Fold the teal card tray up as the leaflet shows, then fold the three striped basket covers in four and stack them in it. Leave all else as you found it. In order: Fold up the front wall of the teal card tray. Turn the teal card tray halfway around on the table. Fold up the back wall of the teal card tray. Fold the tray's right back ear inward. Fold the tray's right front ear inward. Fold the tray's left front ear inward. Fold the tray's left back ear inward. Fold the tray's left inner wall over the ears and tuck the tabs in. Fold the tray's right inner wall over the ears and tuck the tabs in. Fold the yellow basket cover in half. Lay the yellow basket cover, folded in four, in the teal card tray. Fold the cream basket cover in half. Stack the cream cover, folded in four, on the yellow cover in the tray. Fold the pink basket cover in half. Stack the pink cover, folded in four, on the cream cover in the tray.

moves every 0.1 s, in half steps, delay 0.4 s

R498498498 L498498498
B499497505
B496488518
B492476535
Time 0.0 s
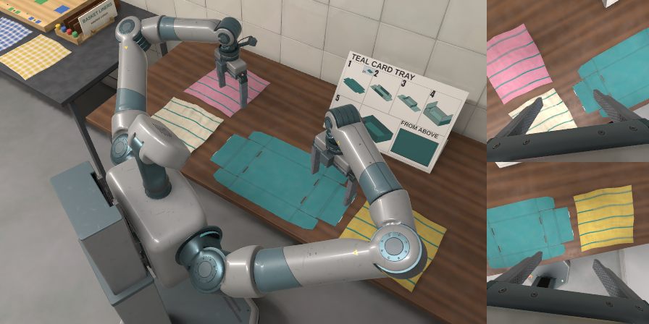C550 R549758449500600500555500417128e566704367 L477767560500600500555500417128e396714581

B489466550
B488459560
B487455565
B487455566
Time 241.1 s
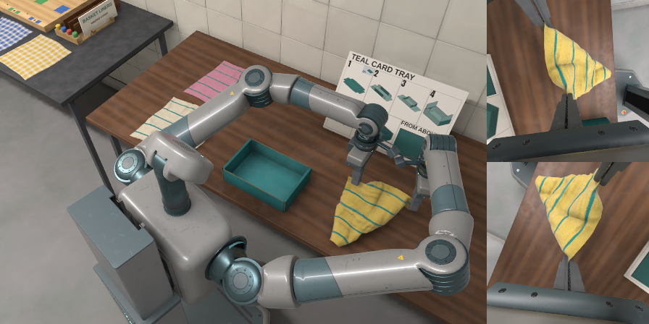C550 R613783446500600500527500596002e589713363 L573776467500600500441500419002e498712508

hold
hold
R500498500
hold
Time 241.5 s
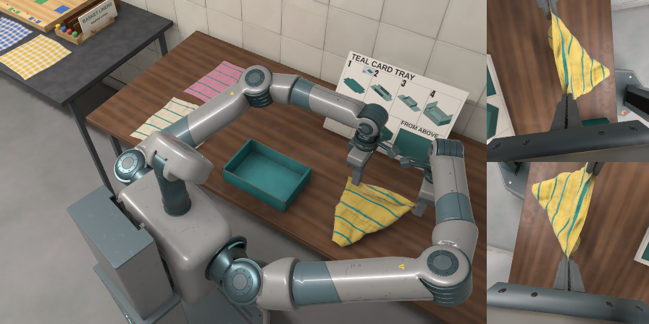C550 R614780438500600500548500588002e588712357 L573776467500600500441500419002e498712508

hold
hold
R498498500500500500500
R496494499 L494494501
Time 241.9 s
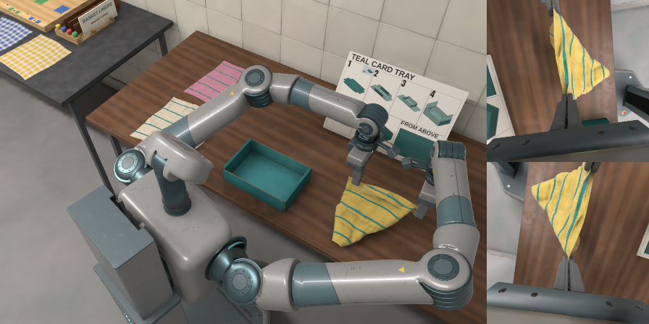C550 R615779437500600500552500586002e588712356 L573776467501600500441500419002e498712508

R493480495 L488480498502500500500
R487464492502502498500 L483464495504500499500
R482450486503504496500e488480479 L475450491
R477442483505504497500e486478475 L470444488505500497500
R473440481505504497500 L466440487505500497500
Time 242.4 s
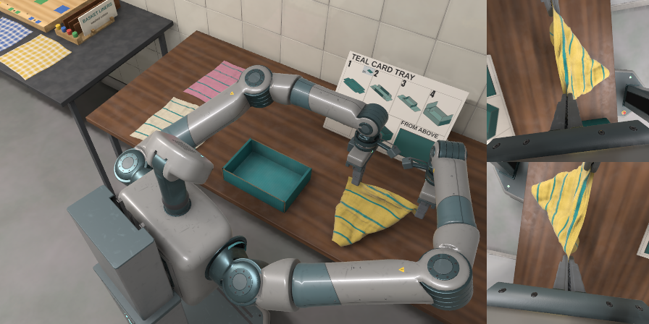C550 R615779437500600500552500585002e588712356 L573776467501600500441500419002e498712508

R471440478505504497500 L464440485505500497500
R470440478505504497500 L463440483507500497500e481456490
R466440477505504497500 L461440482e480454488
R462440475505504497500 L457438480507498497500
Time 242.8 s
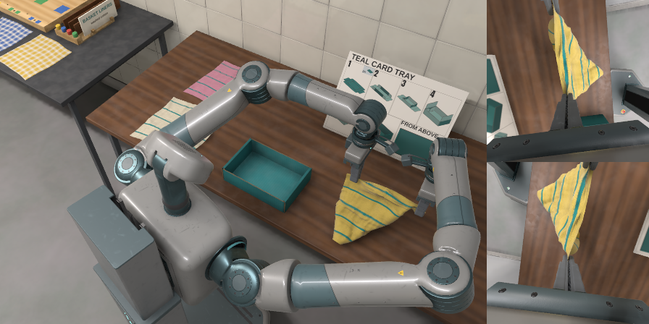C550 R612772435501600502553498584002e586710352 L570769465502600502441502419002e496707508

R460440474505502497500 L453440479
R458442472505502497500 L449442476504500499500
R456446472503502496500 L448446476504500499500
R455450471503502496500 L448448476504500499500
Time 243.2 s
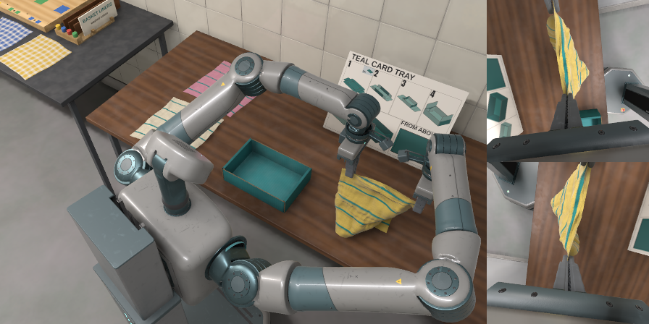C550 R607762431503600505556494583002e583707346 L565759462504600505441506420002e492699508

R453452471503502496500 L448452476504500499500
R455456471e482490468 L448456476504500499500
R455460471504502499500e482492468 L449460476504500499500e476464487
R458464472 L451464477504500499500
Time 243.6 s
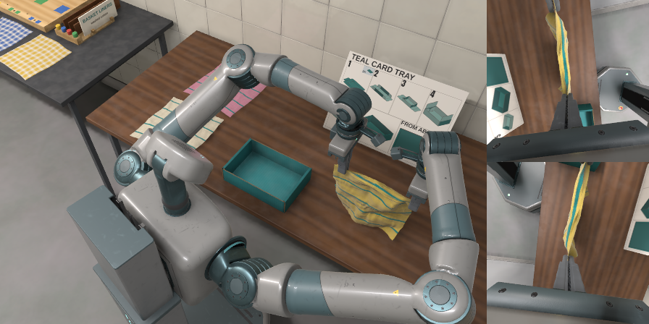C550 R601753426505600508557490582002e580705340 L557749458506600507441510420002e487691507

R462468475502502498500 L455468479
R475480483 L468478486
hold
hold
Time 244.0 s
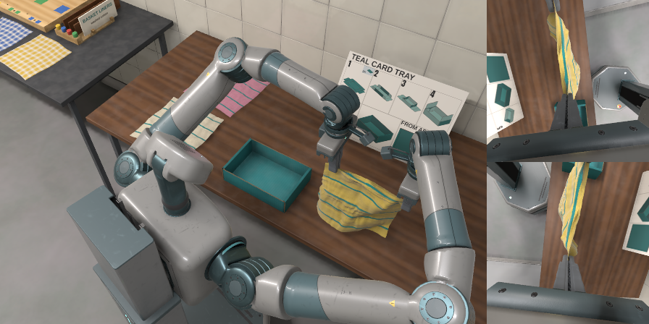C550 R593745422507599510558488581002e577703335 L549741453508599510441513420002e483685506

hold
L495500503502500500500
hold
hold
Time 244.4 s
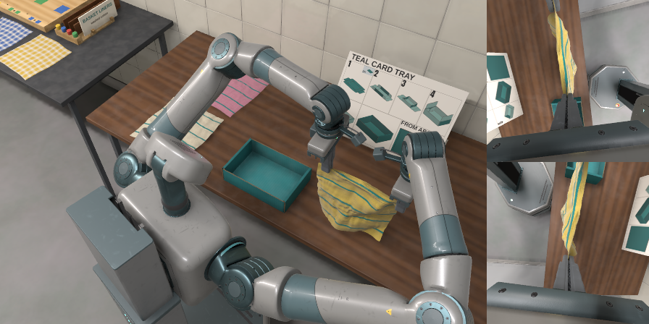C550 R588742418508599511559486580002e575702331 L544737450509599510441514420002e480681505

hold
hold
hold
L494498501
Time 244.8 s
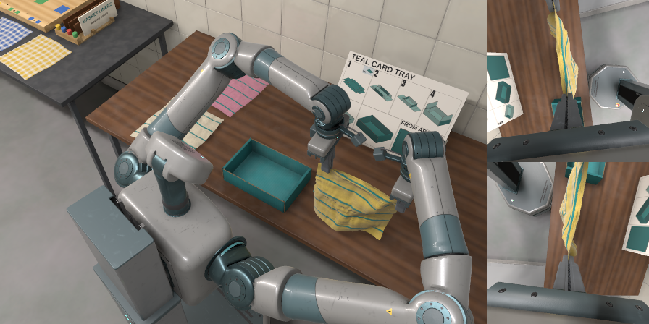C550 R588742418508599511559486580002e575702331 L544737450509599511441514420002e480681504

hold
hold
hold
L495500503
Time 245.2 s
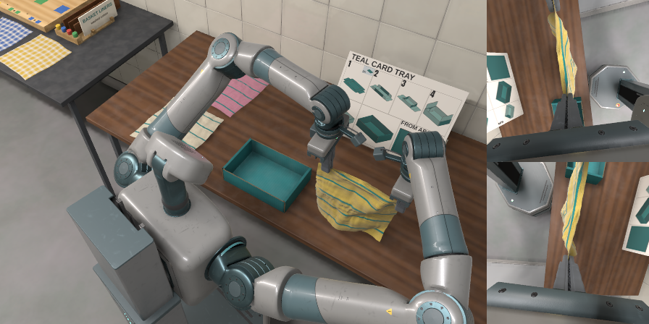C550 R588742418508599511559487580002e575702331 L544737450509599511441514420002e480681504

hold
hold
hold
hold
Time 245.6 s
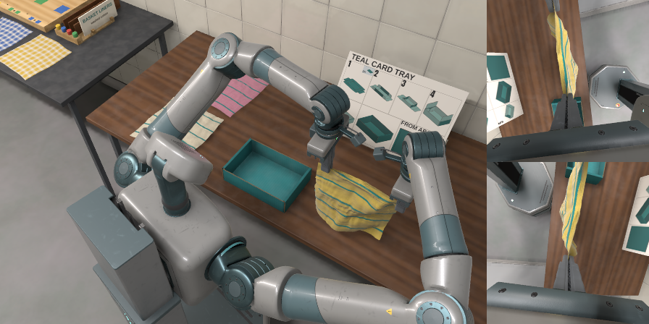C550 R588742418508599511559487580002e575702331 L544737450509599511441514420002e480681504

hold
hold
hold
hold
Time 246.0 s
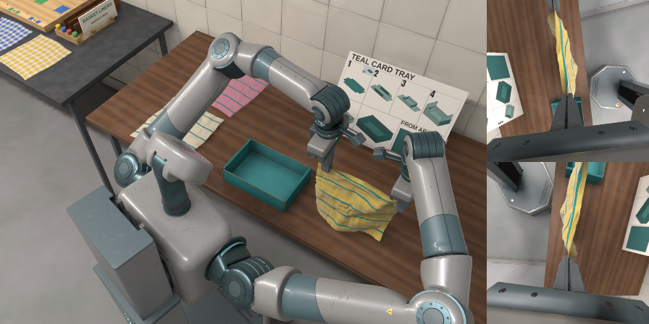C550 R588742418508599511559487580002e575702331 L544737450509599511441514420002e480681504

hold
hold
hold
hold
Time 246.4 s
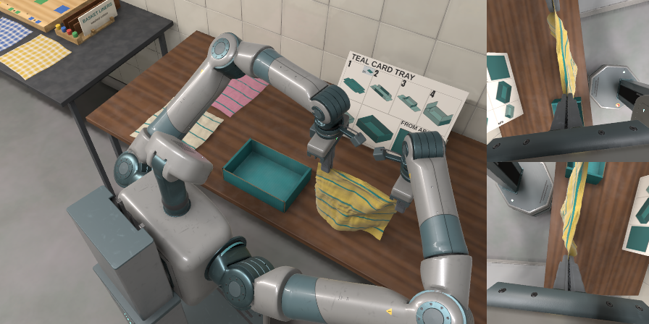C550 R588742418508599511559487580002e575702331 L544737450509599511441514420002e480681504

R494514489 L485516491
R488530479 L479536482
R486544477 L476550477
R493548484 L479554480
R502548500 L485556491
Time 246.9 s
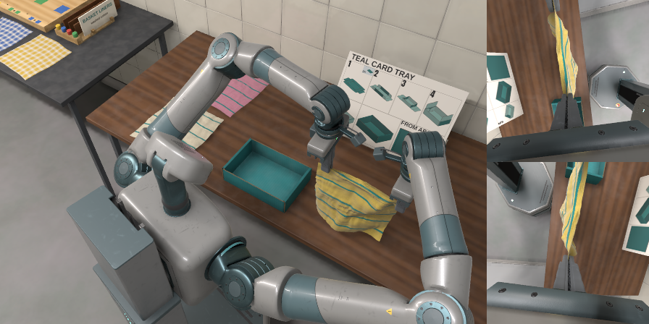C550 R588742418508599511559487580002e575702331 L544737450509599511441514420002e480681504

R513548517496498501500 L493556503499500504500e517524509
R524546533495500503500 L508554520497500504500e517530517
R532546545495500503500 L520550536497500506500e516536525
R536544547495500503500 L528552548495500505500
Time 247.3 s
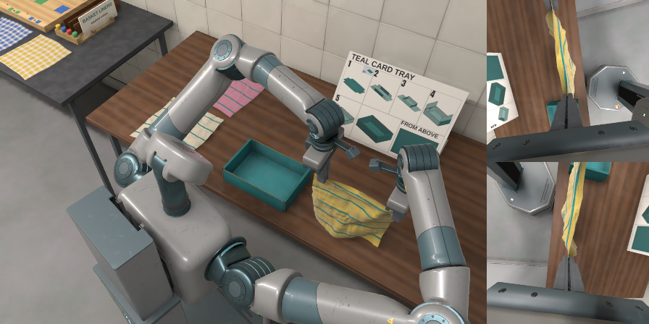C550 R586749415508599511559486580002e576707328 L541745446509599511441515420002e481683505

R536544547493498503500 L533550553495500505500
R536544547493498505500 L533550553495498507500
R536546549493500505500e521494563 L533550553493500507500
R538548548491500504500 L533552553493500507500
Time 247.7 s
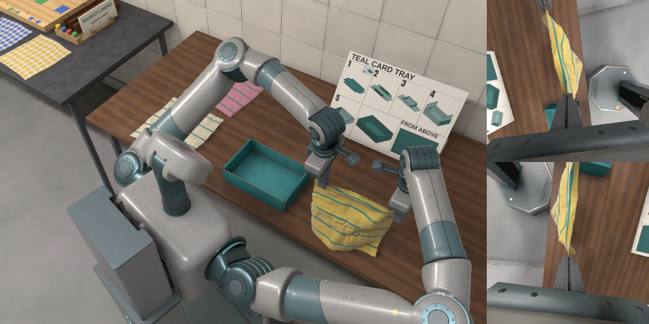C550 R590757421506599509559490580002e578708332 L544755450508599509441512420002e483687508

R536550547491500504500 L532554555493500507500
R536552547491500504500 L532554555493500507500
R536554547491500504500 L533556553493500507500e514554521
R536554547491500504500 L533558551493500507500
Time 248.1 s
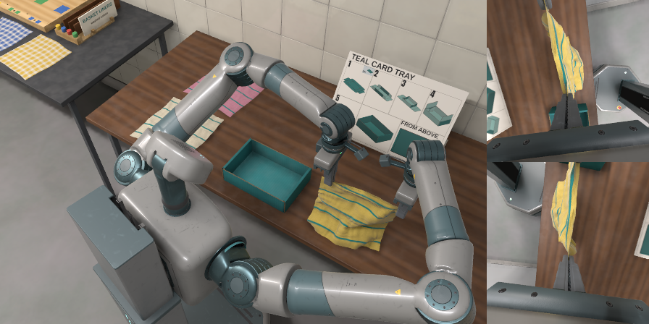C550 R596765429502600504559495581002e582707342 L550763458504600505441507420002e486695514

R534554545491500504500 L531558551491500506500
R532554545491500504500 L529558550490500508500
R533554543491498504500 L528558548490500508500
R531554542491498504500 L528558546492500509500
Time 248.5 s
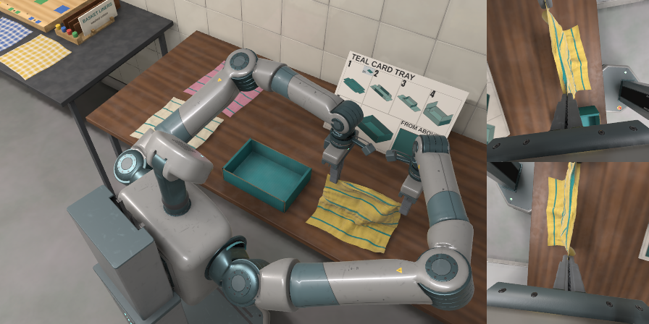C550 R603775438498600499559502581002e586708354 L556773467501600500441500419002e488705519

R531554540493498505500 L526558544493500507500
R528554538493500505500 L525558541493500507500
R526554535493500505500 L525558541493500507500e519552495
R524552533491500504500 L523556539493500507500
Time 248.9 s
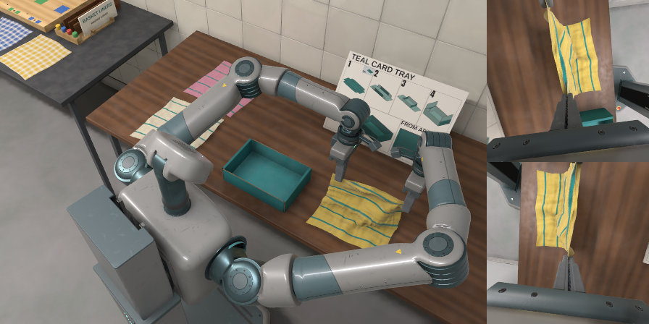C550 R608784445495600493559509580002e588711366 L562782475496600493441492420002e491714522

R524550533491500504500 L521554539493500507500
R523548531491500504500 L518552536493500507500
R521546528493500505500 L518550534493500507500
R518544524493498505500 L515548529493500507500
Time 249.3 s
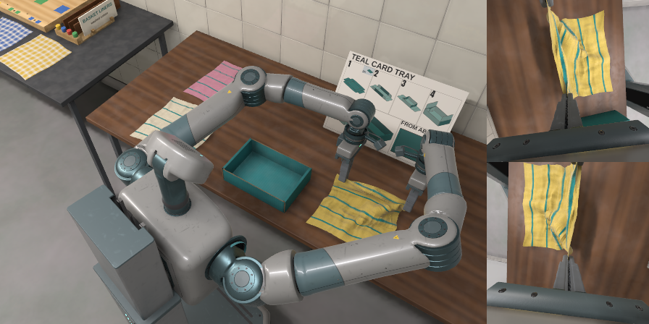C550 R613792451491599489558514580002e590716378 L567791481493599489441487420002e493724523

R516540521493498505500 L514542525495500507500
R512528514 L507530518
R505514507 L500516510500500502500
L495504505500500500500
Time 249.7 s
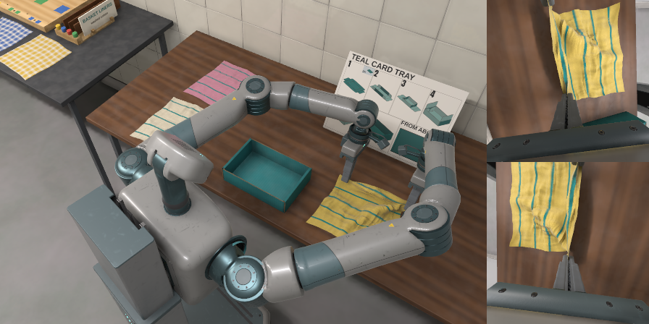C550 R617802457487598483558521579002e591722390 L572801488488598483442479421002e496732521

L493500503
hold
hold
hold
